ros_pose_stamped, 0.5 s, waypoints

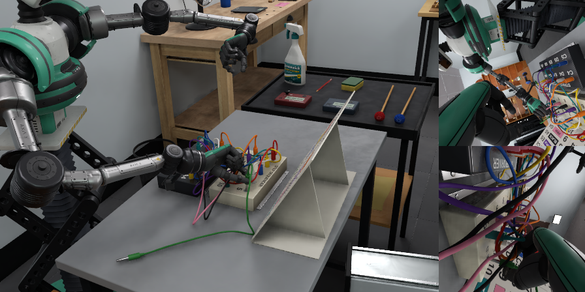R 574 -165 890, 84 -20 -50, 29 95 11, 2, tips 15 34 125, 16 58 125, 6 45 63, -10 43 56, -22 42 51. L 563 202 1074, 26 -86 -43, 95 30 -1, 8, tips 15 -30 124, 15 -63 125, 6 -43 74, -10 -40 66, -22 -39 59. Base. Camera 580 -1249 1550, -6 89 -46, 100 3 -7
right_pose: {position: {x: 0.5738, y: -0.1650, z: 0.8896}, orientation: {x: 0.154, y: 0.853, z: -0.026, w: 0.498}}
right_gripper: {position: 0.0020}
right_thumb: {thumb_x: 0.0147, thumb_y: 0.0344, thumb_z: 0.1248}
right_index: {index_x: 0.0158, index_y: 0.0576, index_z: 0.1252}
right_middle: {middle_x: 0.0063, middle_y: 0.0452, middle_z: 0.0631}
right_ring: {ring_x: -0.0102, ring_y: 0.0428, ring_z: 0.0556}
right_little: {little_x: -0.0218, little_y: 0.0418, little_z: 0.0509}
left_pose: {position: {x: 0.5626, y: 0.2020, z: 1.0744}, orientation: {x: 0.499, y: 0.683, z: -0.320, w: 0.426}}
left_gripper: {position: 0.0084}
left_thumb: {thumb_x: 0.0153, thumb_y: -0.0299, thumb_z: 0.1241}
left_index: {index_x: 0.0152, index_y: -0.0633, index_z: 0.1254}
left_middle: {middle_x: 0.0063, middle_y: -0.0433, middle_z: 0.0741}
left_ring: {ring_x: -0.0099, ring_y: -0.0404, ring_z: 0.0658}
left_little: {little_x: -0.0215, little_y: -0.0388, little_z: 0.0594}
base: {forward: 0.0000, left: 0.0000, turn_left: 0.000}

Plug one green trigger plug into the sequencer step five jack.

right_pose: {position: {x: 0.5676, y: -0.1611, z: 0.8816}, orientation: {x: 0.155, y: 0.855, z: -0.027, w: 0.495}}
right_gripper: {position: 0.0000}
right_thumb: {thumb_x: 0.0168, thumb_y: 0.0505, thumb_z: 0.1197}
right_index: {index_x: 0.0187, index_y: 0.0434, index_z: 0.1199}
right_middle: {middle_x: 0.0062, middle_y: 0.0452, middle_z: 0.0630}
right_ring: {ring_x: -0.0105, ring_y: 0.0427, ring_z: 0.0556}
right_little: {little_x: -0.0213, little_y: 0.0416, little_z: 0.0513}
left_pose: {position: {x: 0.5616, y: 0.2013, z: 1.0745}, orientation: {x: 0.497, y: 0.683, z: -0.323, w: 0.426}}
left_gripper: {position: 0.0085}
left_thumb: {thumb_x: 0.0151, thumb_y: -0.0294, thumb_z: 0.1245}
left_index: {index_x: 0.0152, index_y: -0.0631, index_z: 0.1259}
left_middle: {middle_x: 0.0062, middle_y: -0.0434, middle_z: 0.0740}
left_ring: {ring_x: -0.0100, ring_y: -0.0410, ring_z: 0.0643}
left_little: {little_x: -0.0210, little_y: -0.0395, little_z: 0.0588}
base: {forward: 0.0003, left: 0.0007, turn_left: 0.000}
